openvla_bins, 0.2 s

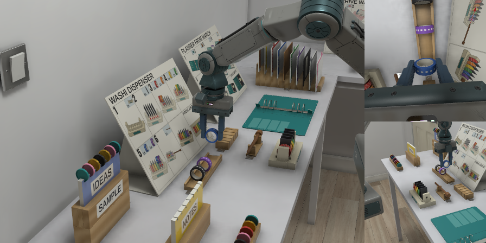R 88 39 1550, 1 92 39, -94 -13 33, 41. Camera 1515, -1 -92 -38

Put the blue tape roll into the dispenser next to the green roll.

151 109 129 128 128 128 2
